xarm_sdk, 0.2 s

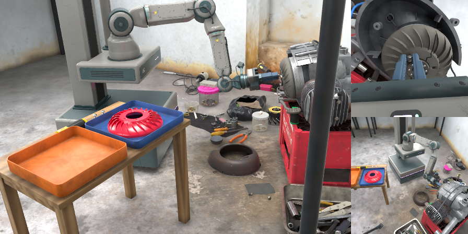R 750 27 409, 98 11 17, -7 -60 80, 12. Base. Camera 744 -1590 952, -25 87 -42, 97 25 -6
arm.set_servo_cartesian([749.9, 27.5, 409.2, 78.3, -35.3, 103.4])
arm.set_gripper_position(92)
base.move(0.0, 0.0, 0.0)

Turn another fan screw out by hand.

arm.set_servo_cartesian([751.5, 26.4, 409.1, 80.3, -15.6, 99.0])
arm.set_gripper_position(64)
